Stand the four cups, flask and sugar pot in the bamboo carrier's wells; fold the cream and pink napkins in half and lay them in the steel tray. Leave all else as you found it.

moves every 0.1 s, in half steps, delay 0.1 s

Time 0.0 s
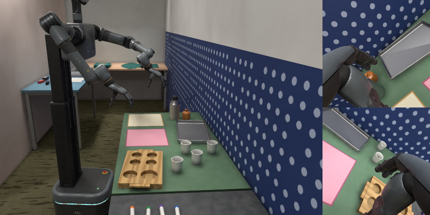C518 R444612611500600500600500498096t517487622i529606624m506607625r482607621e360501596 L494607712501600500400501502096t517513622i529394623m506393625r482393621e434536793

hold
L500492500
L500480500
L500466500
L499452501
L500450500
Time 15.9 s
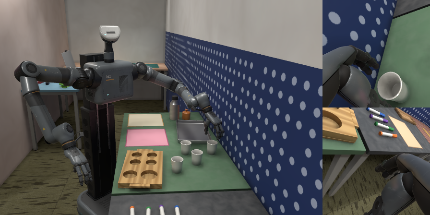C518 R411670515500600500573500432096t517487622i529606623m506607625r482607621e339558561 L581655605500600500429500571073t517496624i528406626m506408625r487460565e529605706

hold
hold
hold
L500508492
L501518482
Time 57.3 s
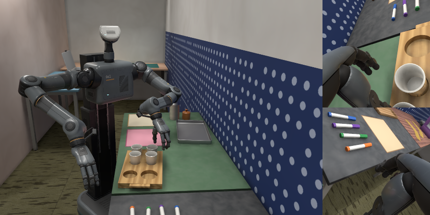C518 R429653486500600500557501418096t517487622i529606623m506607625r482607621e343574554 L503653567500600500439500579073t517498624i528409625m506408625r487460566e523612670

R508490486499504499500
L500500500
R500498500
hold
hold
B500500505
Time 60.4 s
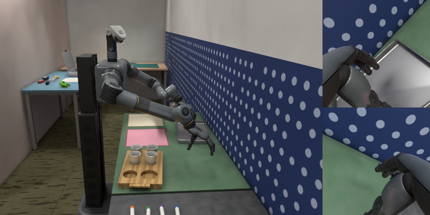C518 R554651551500600500598500480096t517487622i529606623m506607625r482607621e445577539 L546653661500600500401500514073t517498624i528409625m506408625r487460566e487612749

L505500521500512500500t500504500i500495500m500495500
L508500535500518500500t500504500
L512502551500524500500
L514502561499530499500
L514502566499534499500
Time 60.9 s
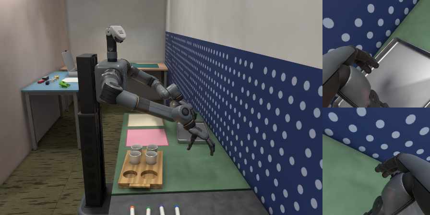C518 R554651551500600500598500480096t517487622i529606623m506607625r482607621e445577539 L548653669500600500404500527082t517503624i528404625m506404625r487460566e484610757

L515504568500536500500
L518502568500536500500
L515504568499534501500
L515504568499534501500e481452540
L515502568500536500500
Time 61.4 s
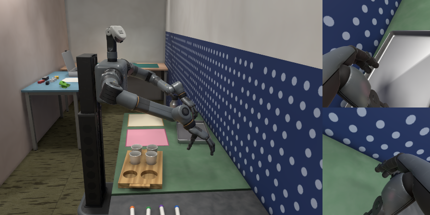C518 R554651551500600500598500480096t517487622i529606623m506607625r482607621e445577539 L552654687500600500418500557083t517503624i528404625m506404625r487460566e476600772

L517502569501536499500
L517504569501536501500
L517502569501536501500
L515502570500536500500
L511504575500536500500
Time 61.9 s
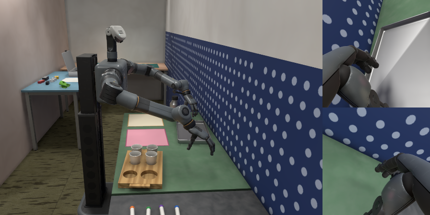C518 R554651551500600500598500480096t517487622i529606623m506607625r482607621e445577539 L557655705500600500441500581083t517503624i528404625m506404625r487460566e474589778

L507506582500536500500
L505508590500534500500
L500508598500532500500
L495510601501530501500
L492510592501524501500
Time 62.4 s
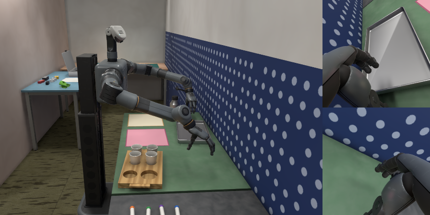C518 R554651551500600500598500480096t517487622i529606623m506607625r482607621e445577539 L559656729500600500470501595083t517503624i528404625m506404624r487460566e472589780

L490510579500518500500e497496503
L491508561500512500500
L494504541503506500500
L496502521
hold
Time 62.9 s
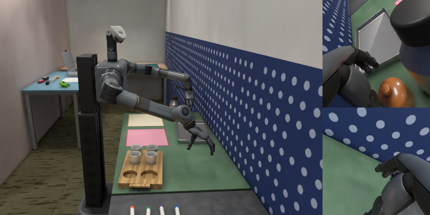C518 R554651551500600500598500480096t517487622i529606623m506607625r482607621e445577539 L557658748500600500485500599083t517503624i528404625m506404624r487460566e471590780

L500500500500500500500
hold
L499502499
L496510496
L493518496
L494532497
